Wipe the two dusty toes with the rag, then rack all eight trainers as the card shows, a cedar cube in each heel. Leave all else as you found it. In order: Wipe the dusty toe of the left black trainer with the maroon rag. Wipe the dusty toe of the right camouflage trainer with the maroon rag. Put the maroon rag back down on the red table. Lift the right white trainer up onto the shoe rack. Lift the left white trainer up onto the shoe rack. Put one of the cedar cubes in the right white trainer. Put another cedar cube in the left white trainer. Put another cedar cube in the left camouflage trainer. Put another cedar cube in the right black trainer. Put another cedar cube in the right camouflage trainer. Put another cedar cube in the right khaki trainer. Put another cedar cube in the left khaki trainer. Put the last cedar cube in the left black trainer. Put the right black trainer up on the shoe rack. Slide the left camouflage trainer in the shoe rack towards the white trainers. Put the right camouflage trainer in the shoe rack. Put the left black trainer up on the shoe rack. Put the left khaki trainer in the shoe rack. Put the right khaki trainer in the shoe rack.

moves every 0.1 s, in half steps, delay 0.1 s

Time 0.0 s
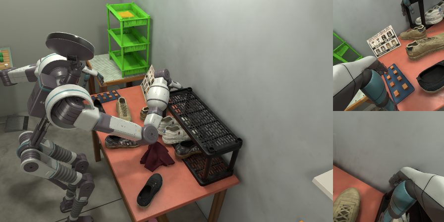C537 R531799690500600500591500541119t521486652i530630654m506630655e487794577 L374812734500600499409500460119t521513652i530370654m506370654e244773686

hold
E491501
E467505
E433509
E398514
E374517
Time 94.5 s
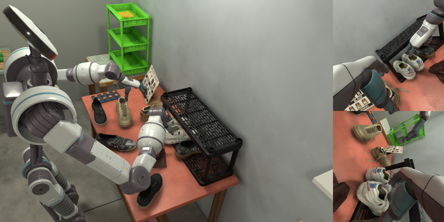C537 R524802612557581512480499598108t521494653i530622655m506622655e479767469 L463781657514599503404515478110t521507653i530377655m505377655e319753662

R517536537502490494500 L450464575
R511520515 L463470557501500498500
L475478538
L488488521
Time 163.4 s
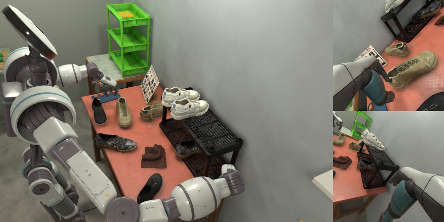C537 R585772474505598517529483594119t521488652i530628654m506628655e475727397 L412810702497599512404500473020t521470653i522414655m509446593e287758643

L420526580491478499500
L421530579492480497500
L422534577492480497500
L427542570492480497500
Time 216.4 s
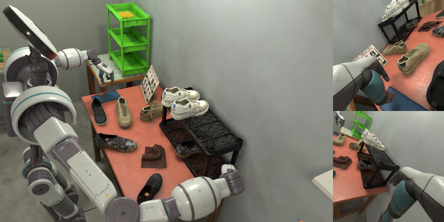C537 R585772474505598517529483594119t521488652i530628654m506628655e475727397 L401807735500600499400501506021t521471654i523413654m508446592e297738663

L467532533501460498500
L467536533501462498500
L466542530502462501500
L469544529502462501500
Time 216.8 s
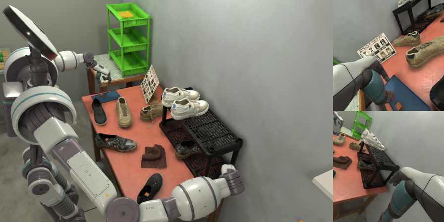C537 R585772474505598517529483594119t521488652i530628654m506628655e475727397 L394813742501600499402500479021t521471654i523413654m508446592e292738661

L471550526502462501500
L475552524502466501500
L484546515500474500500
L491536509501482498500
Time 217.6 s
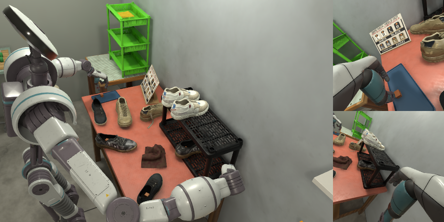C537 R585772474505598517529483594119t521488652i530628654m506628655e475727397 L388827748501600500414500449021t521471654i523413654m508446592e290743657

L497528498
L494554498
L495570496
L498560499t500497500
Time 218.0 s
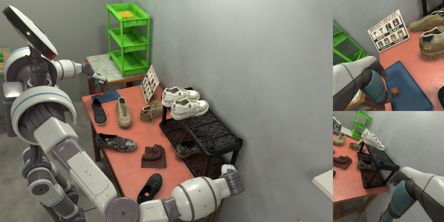C537 R585772474505598516529483594119t521488652i530628654m506628655e475727397 L387832747500600500414500449021t521471654i523413654m508446592e291746656

L500548500t500493500i500503501
L498534499
L500516500t500494499i500504500
Lt500495500i501506500
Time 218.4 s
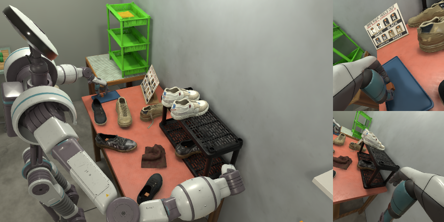C537 R585772474505598516529483594119t521488652i530628654m506628655e475727397 L387842747500600500414500449014t521465654i523415655m508446592e295752654

Lt500496500i501507500
Lt500497500
Lt500495500i501506500
Lt500497499i500504499
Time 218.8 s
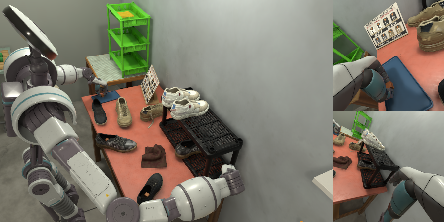C537 R585772474505598517529483594119t521488652i530628654m506628655e475727397 L387843747500600500414500449008t522461654i524421655m508446593e296752654

Lt501493498i501508498m500500497
Lt501489496i501512496m501501496
Lt501488496
Lt501487496i502513496m500500496
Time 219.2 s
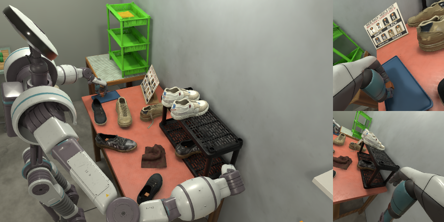C537 R585772474505598517529483594119t521488652i530628654m506628655e475727397 L387843747500600500414500449005t522460653i523423655m509446590e296752654

L500496500t501487497m500500496
L500478500m500500496
L500456500500502500500m500500496
L501442496500514500500
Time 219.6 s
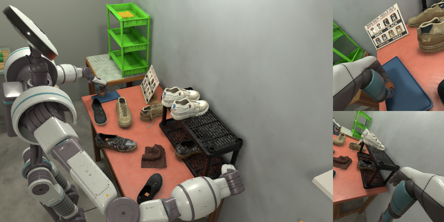C537 R585772474505598517529483594119t521488652i530628654m506628655e475727397 L387841747500600500414500449005t521460653i524423655m509446586e295751654

L499438487500526500500m500500496
L500442480500536500500
L500446476500540500500m500500497
L501452471498540499500e492474511
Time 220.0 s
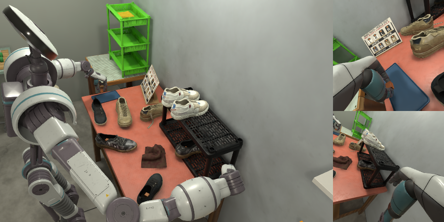C537 R585772474505598517529483594119t521488652i530628654m506628655e475727397 L387828744500600501406500466005t521460653i524423655m509446581e291745656

L501456471497540500500m500499498
L499460470499540502500
L499464467499540502500
L500466466497540500500
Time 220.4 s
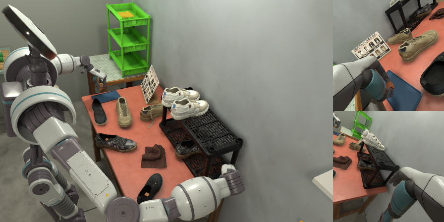C537 R585772474505598517529483594119t521488652i530628654m506628655e475727397 L387819738500600501400500494005t521460653i524423655m509445579e289740658

L502464467498540499500
L500470466498540499500
L500472463499540502500
L501474461499540502500
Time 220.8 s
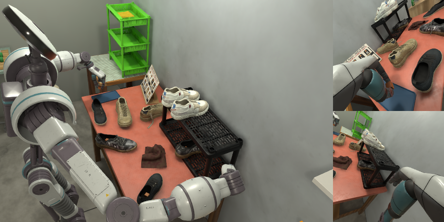C537 R585772474505598517529483594119t521488652i530628654m506628655e475727397 L387813731501600501402501521005t521460653i524423655m509445579e289738659

L502478460499540502500
L500482458497540500500
L502484457497540500500
L500490456499540502500e505486511
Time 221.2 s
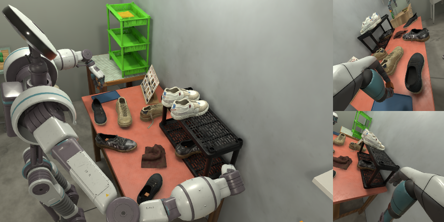C537 R585772474505598516529483594119t521488652i530628654m506628655e475727397 L387808723501600500412500547005t521460653i524423655m509445579e289736661

L500494453499540502500e505486511
L501500451499540502500
L501504451498540499500
L501514451498540499500
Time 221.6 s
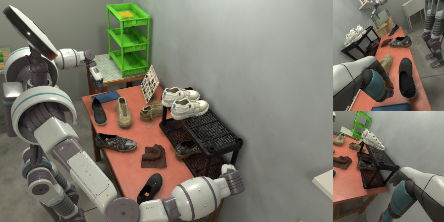C537 R585772474505598517529483594119t521488652i530628654m506628655e475727397 L387807713500600501429500570005t521460653i524423655m509445579e290733662

L501522451499538502500t503488497i502512497m500499500
L501528454499536502500
L501532461499534502500
L500534473499526502500
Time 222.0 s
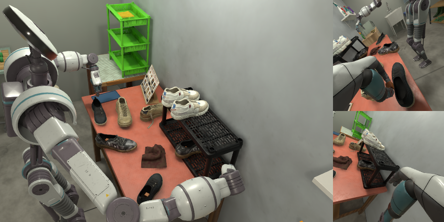C537 R585772474505598516529483594119t521488652i530628654m506628655e475727397 L387812703501600500450500586006t522460653i524423655m509444579e292735663

L502528484500518500500
L500516493500510500500
hold
hold
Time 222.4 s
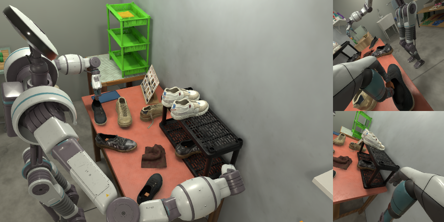C537 R585772474505599516529483594119t521488652i530628654m506628655e475727397 L387817700501600500460500592006t522460653i524423655m509444579e295738663

L500500500
L500504500
L498522496
L494544491500502500500
L493558490
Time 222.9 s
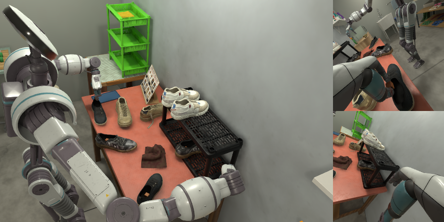C537 R585772474505598517529483594119t521488652i530628654m506628655e475727397 L387818700500600500460500592006t522460653i524423655m509444579e295738662

L496558492
L498552496
L500540497t501491497i501509497
L500528500t500497499i500503499
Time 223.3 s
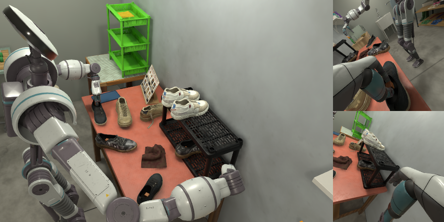C537 R585772474505598516529483594119t521488652i530628654m506628655e475727397 L386829698500600500461500592006t522460653i524423655m509444579e297744660

L500522500t500501500i500499500
hold
Lt500501500i500499500
Lt500501500i500499500
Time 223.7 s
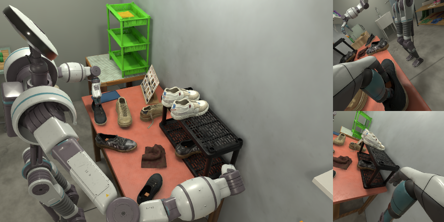C537 R585772474505598516529483594119t521488652i530628654m506628655e475727397 L386834698500600500461500592008t522461653i524421655m509444579e299747659

L500500500t501503500i500497500
Lt500505500i499495500m500501504
Li499497500m500500507
Li499499500m500500507
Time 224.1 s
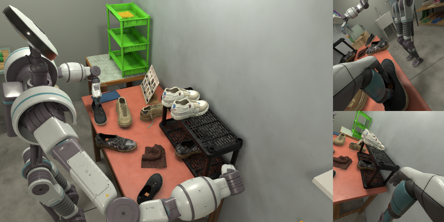C537 R585772474505598517529483594119t521488652i530628654m506628655e475727397 L386834698500600500461500592012t522464653i524418655m509444579e298747659

R496502499t500504501i500496501m500499500 L500496500m500500508
R474508498498492496500t500507501i500492501m500495500 L500478500m500500503
R447516499497484493500t500510501i500489501m500492500 L500454500m500500503
R418524500495476489500t500510500i500490500m500490500 L498428499500498500500m500500503e477456515
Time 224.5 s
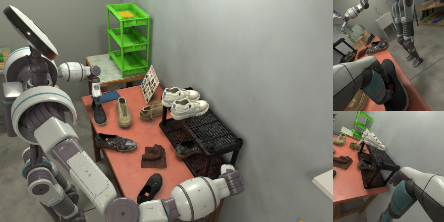C537 R583773474506599516527483595114t521492653i530624655m506627655e474727396 L386833698500600500461500592015t522466653i523417655m509445589e298746659

R402534506494470488500t500503500i500497500m500490500 L500416500498494499500e474450516
R401540517495464486500t500503500i500498500m500495500 L505422504494482498500t500504500i500497499
R407548526495462486500t500502500i500499500m500499500 L511440508492470497500m500501502
R414548534495462486500t501515501i500490501m500498500 L521454512492462497500
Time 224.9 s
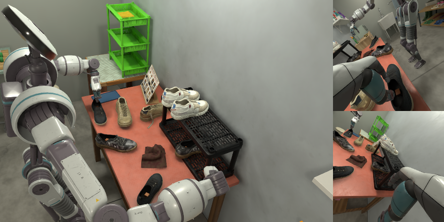C537 R568778474511598514510485598096t521499654i529616655m506616655e465724386 L387819698501600500458500591015t522467653i523417655m509445591e293737662

R420544536498464486500t500501500i500499500m500499500 L524460515494460495500
R421542534498464486500t500505500i500497500m500497500e483500485 L525464513492462494500
R422542530499464484500t500494499i500504499m500499500e485498487 L525466513495462494500
R420538526501462486500 L528468513495462494500
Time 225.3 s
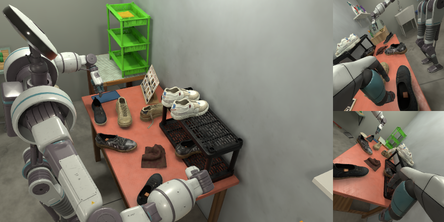C537 R549788482519597515480489597087t521505654i529612655m506614655e460724382 L391808701504600495434507574020t522470653i523414654m509446593e289736660

R419534523503462485500m500501500 L529468514496462492500
R419536520503462485500 L528472516496462492500e483506485
R418534517503464485500t500499500 L531472515496462492500
R418532515503464485500 L531470515497464493500
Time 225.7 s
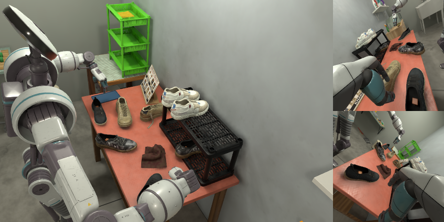C537 R532796487525594522453492588091t522502653i529614655m506614655e456723379 L397802704510599493416512554020t522470653i523414654m509446593e286738658

R416536513505464486500 L529476514497468493500
R413538514507464487500 L528478513499474494500
R413540514507462487500e484500488 L523486509499482494500
R411544514508462489500 L512492504
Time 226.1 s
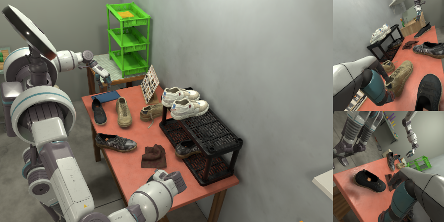C537 R518802491529591530434495575092t521502653i529614655m506614655e452723376 L403797706515599494408516535020t522470653i523414654m509446593e284739656

R411548517509464487500 L503498502
R421556524510466490500
R434562526509470491500
R460558528506476495500
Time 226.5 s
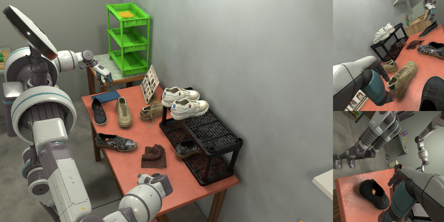C537 R499811495528586543417499556092t521502653i529614655m506614655e448726375 L406795707517598495406518529020t522470653i523414654m509446593e284739655

R484544523505484496500
R499524514
R501508506500498500500
hold
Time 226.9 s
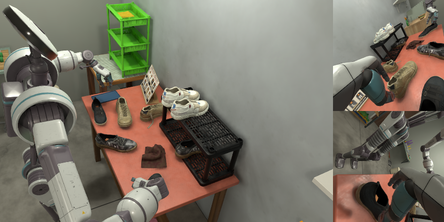C537 R492822500524583551409500542092t521502653i529614655m506615655e446737379 L406796707517598495406518530020t522470653i523414654m509446593e284739655

hold
R501524516
R507546532500498500500
R510558541
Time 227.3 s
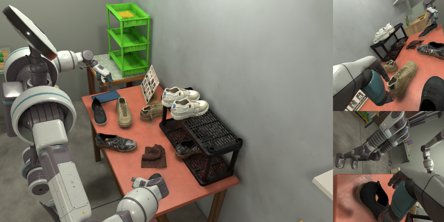C537 R493823501524583551409500542092t521502653i529614655m506615655e446739380 L405795707517598495406518530020t522470653i523414654m509446593e284739655

R515554538t500502500i500498500m500498500
R511544530t500505500i500495500m500495500
R506532519
R506516509t500505500i500495500m500495500
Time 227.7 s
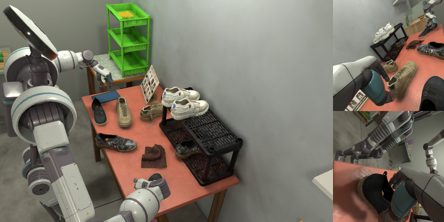C537 R495834509523583551409500541089t522503653i529612655m506613655e447751389 L406796707517598495406518530020t522470653i523414654m509446593e284739655

Rt500505500i500495500m500495500
Ri500495500m500495500
Rt500504500i500495500m500495500
Rt500499500i500495500m500495500
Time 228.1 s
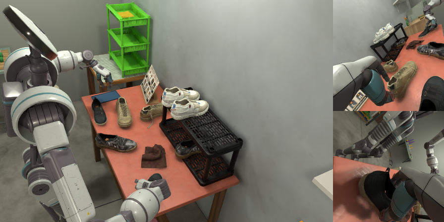C537 R496836510523583551409500541078t522508653i529606655m506607655e447753390 L405796707517598495406518530020t522470653i523414654m509446593e284739655

Rt500499500i500495500m500495500
Ri500495500m500495500
Ri501495500m500495500
Rt500504500i500498500m500499500
R500500500t500515499i500494499m500497499
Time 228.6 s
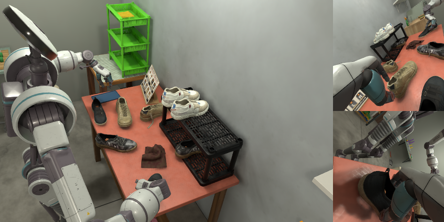C537 R495836510523583551409500541071t522508653i530599655m506599655e447753390 L405796707517598495406518530020t522470653i523414654m509446593e284739655

Rt501524499i500489499m500495499
Rt501526498i500486498m500493498
R500496500t501526497i500483498m500490498e505492496
R500478500i500482498m500489498
R502454501m500489498
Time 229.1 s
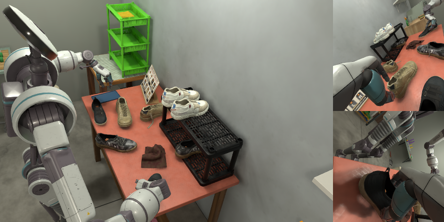C537 R495836510523583551409500541064t522514653i530598654m506599654e447753390 L405796707517598495406518530020t522470653i523414654m509446593e284739655

R508426506t501523497
R513408509
R522398518
R528396523
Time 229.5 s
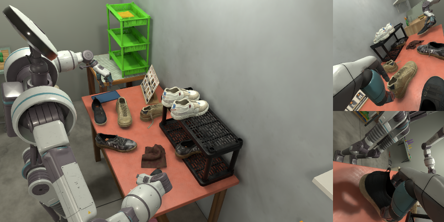C537 R497823511523583551409500541057t522517653i530593655m506595654e450747387 L405796707517598495406518530020t522470653i523414654m509446593e284739655

R533396526500502500500t501524497i499484497m500490499
R539396528500506500500e533474509
R542398530502510501500t501524496i499483496m500489498e533476512
R543400533502514501500
